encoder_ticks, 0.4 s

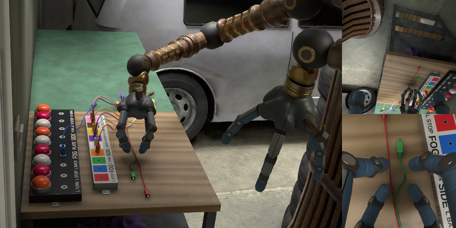R joints 68 60 -103 106 90 -56 84, 618 -147 69, 9 67 -74, 63 -61 -48, 47, tips 0 -33 179, 34 0 178, 0 34 179, -34 0 179. L joints 98 97 -84 143 -75 77 102, 395 367 322, 5 -20 -98, 53 83 -15, 195, tips 0 110 179, 110 0 179, 0 -110 179, -110 0 179. Torso joints 453. Base. Camera 892 1336 885, -23 -88 -42, -97 21 10
2826,2736,877,3254,3066,1405,3005,47,0,-33,179,34,0,178,0,34,179,-34,0,179,3168,3153,1089,3676,1197,2929,3210,195,0,110,179,110,0,179,0,-110,179,-110,0,179,453,0,0,2048

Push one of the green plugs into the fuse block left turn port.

2727,2745,874,3237,2999,1413,3098,37,0,-27,179,30,0,178,0,30,179,-29,0,179,3168,3154,1090,3675,1199,2930,3210,195,0,110,179,110,0,179,0,-110,179,-110,0,179,452,0,0,2048
